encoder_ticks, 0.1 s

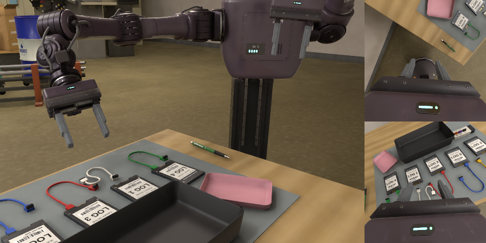R joints 88 53 -77 37 -68 28 -132, 692 -460 958, 57 46 -68, 55 -83 -10, 65. L joints 142 3 -120 78 -66 51 154, 521 -23 1110, 11 -10 -99, -21 -97 8, 53. Torso joints 641. Camera 1346 -236 1222, -94 -4 -33, -4 100 0
3054,2652,1173,2468,1279,2365,547,65,3661,2083,680,2931,1292,2630,3799,53,641

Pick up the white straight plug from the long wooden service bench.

3104,2539,994,2275,1281,2496,448,25,3652,2138,706,2988,1337,2567,3782,20,641
